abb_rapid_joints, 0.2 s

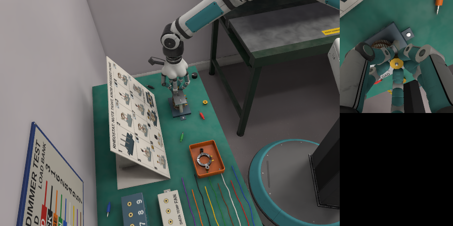R joints 3 58 72 0 50 151, 715 -34 91, 0 0 -100, -90 -44 0, 21, tips 0 -19 146, 17 -5 147, 14 12 147, -8 17 146, -17 -7 146. Torso joints 753. Camera 555 717 884, 16 -60 -78, -98 -17 -7
MoveAbsJ [3.1,57.9,72.3,0.1,49.7,151.0], vmax, fine, tool0;
g_MoveTo 20.9;
Set_thumb [0.0,-18.5,146.1];
Set_index [16.6,-5.3,146.7];
Set_middle [13.8,12.1,146.6];
Set_ring [-8.3,16.5,146.5];
Set_little [-16.8,-6.8,146.1];
Set_torso [753.3];

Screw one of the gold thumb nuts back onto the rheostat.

MoveAbsJ [3.1,57.9,72.4,0.2,49.7,151.0], vmax, fine, tool0;
g_MoveTo 31.4;
Set_thumb [0.0,-22.2,146.0];
Set_index [22.0,-7.3,146.2];
Set_middle [14.3,19.9,146.5];
Set_ring [-14.4,20.1,146.5];
Set_little [-21.5,-7.4,146.3];
